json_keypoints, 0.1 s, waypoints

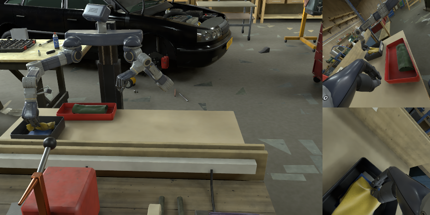R 673 -282 913, -26 0 -97, 97 3 -26, 0, tips 16 35 125, 27 48 125, 8 49 126, -10 43 56, -22 41 51. L 388 160 1006, 9 -19 -98, -40 89 -21, 0, tips 16 -44 124, 24 -53 125, 6 -51 125, -10 -41 60, -22 -40 55. Base. Camera 2216 448 1744, -90 -2 -43, -2 100 -1
{"right": {"points": [703.8, -281.4, 1028.5, 663.0, -282.2, 915.2, 682.4, -281.6, 910.0], "thumb": [16.3, 34.6, 124.8], "index": [26.8, 48.2, 125.0], "middle": [8.2, 48.6, 125.5], "ring": [-9.8, 43.0, 55.9], "little": [-21.7, 41.4, 51.0]}, "left": {"points": [377.8, 182.3, 1123.5, 384.1, 168.5, 1004.1, 392.2, 150.7, 1008.2], "thumb": [15.8, -43.6, 124.0], "index": [23.8, -52.9, 125.1], "middle": [5.8, -51.0, 125.2], "ring": [-9.8, -41.2, 60.2], "little": [-21.5, -40.5, 54.8]}, "base": [0.0, 0.0, 0.000]}

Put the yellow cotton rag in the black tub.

{"right": {"points": [717.0, -281.0, 1017.1, 673.8, -282.5, 904.7, 693.4, -281.8, 899.0], "thumb": [18.5, 62.6, 112.7], "index": [20.2, 36.5, 119.5], "middle": [4.4, 36.6, 117.9], "ring": [-9.9, 43.3, 55.7], "little": [-21.2, 41.1, 51.5]}, "left": {"points": [377.8, 181.0, 1123.8, 384.0, 167.5, 1004.3, 392.1, 149.7, 1008.3], "thumb": [15.6, -47.0, 123.4], "index": [22.8, -51.2, 124.8], "middle": [5.9, -49.2, 124.7], "ring": [-10.1, -39.8, 60.4], "little": [-20.4, -39.9, 54.2]}, "base": [0.0, -0.5, 0.000]}
